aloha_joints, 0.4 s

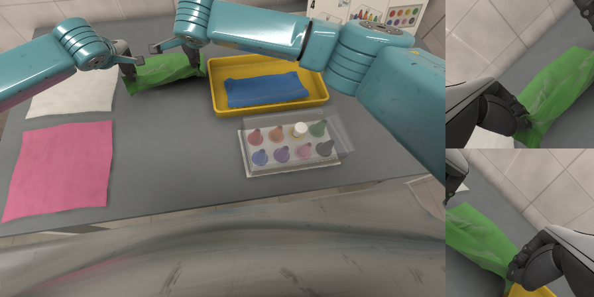R joints 74 9 -80 76 31 -75 70, 590 1 105, 3 0 -100, 100 1 3, 0, tips 16 34 124, 22 46 124, 5 44 124. L joints 69 36 -78 91 34 -65 64, 590 180 77, 3 0 -100, -100 -3 -3, 0, tips 16 -38 125, 21 -50 126, 5 -48 125. Torso joints 333. Base. Head -9 66. Camera 118 -9 546, 40 -6 -91, -15 -99 0
[1.209, 0.635, -1.368, 1.583, 0.602, -1.139, 1.112, 0.00, 0.016, -0.038, 0.125, 0.021, -0.050, 0.126, 0.005, -0.048, 0.125, 1.296, 0.150, -1.402, 1.331, 0.548, -1.314, 1.214, 0.00, 0.016, 0.034, 0.124, 0.022, 0.046, 0.124, 0.005, 0.044, 0.124, 0.333, 0.000, 0.000, 0.000, -0.150, 1.149]

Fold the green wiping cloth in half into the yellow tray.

[1.247, 0.660, -1.343, 1.633, 0.649, -1.175, 1.072, 0.00, 0.019, -0.073, 0.108, 0.018, -0.027, 0.114, 0.005, -0.037, 0.119, 1.313, 0.153, -1.385, 1.361, 0.556, -1.358, 1.221, 0.00, 0.019, 0.064, 0.110, 0.018, 0.026, 0.114, 0.005, 0.037, 0.119, 0.333, 0.000, 0.000, 0.000, -0.151, 1.149]
